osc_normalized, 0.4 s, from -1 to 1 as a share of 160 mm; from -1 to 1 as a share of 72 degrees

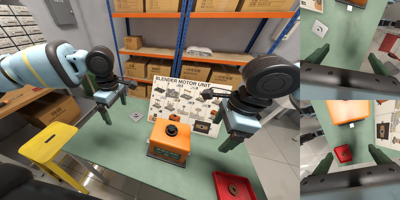R 417 -175 1040, 0 1 -100, 99 -10 0, 97. L 447 211 1035, -1 -1 -100, -100 10 0, 107. Base. Head 12 40. Camera 189 17 1341, 75 15 -64, 20 -98 0

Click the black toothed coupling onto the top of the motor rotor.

[-0.097, -0.402, -0.023, 0.004, -0.001, 0.000, -1.00, 0.000, 0.000, 0.000, 0.000, 0.000, 0.000, -0.95, 0.000, 0.000, 0.000, 0.000, 0.000]
